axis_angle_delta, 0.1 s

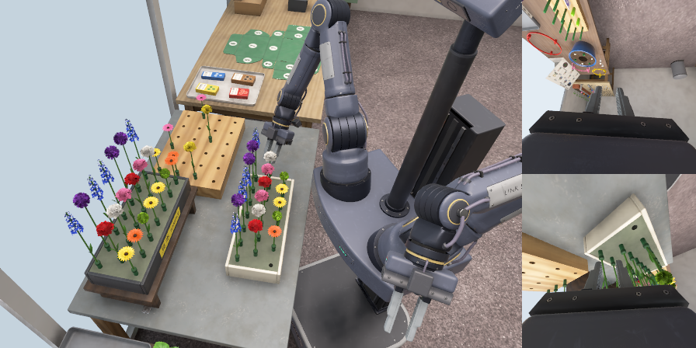R 220 -388 889, 46 35 -82, -42 90 15, 25. L 300 370 1234, 51 51 -69, -71 71 0, 26. Base. Camera 618 503 1914, -25 -61 -75, -93 37 1

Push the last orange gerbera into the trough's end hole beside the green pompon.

right position: 1.5 -2.5 0.5; rotation: 0.24 0.59 -0.77 11.7
left position: 0.0 0.0 0.0; rotation: -0.15 0.99 0.02 0.1
base: 0.0 0.0 0.0
